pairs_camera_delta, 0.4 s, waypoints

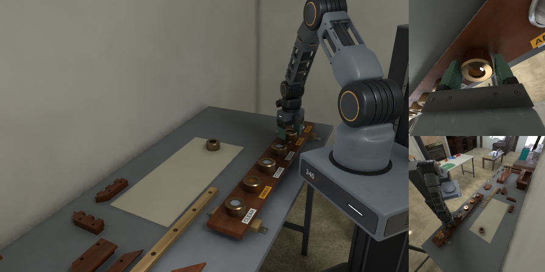R 344 -11 1327, 6 89 44, 90 -24 36, 65. Base. Camera 1474, -6 -89 -45

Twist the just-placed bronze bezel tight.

position x=+0 y=+0 z=+0 rotation rx=-1.5 ry=-22.2 rz=-11.1 | base forward=+0 left=+0 turn_left=+0.0
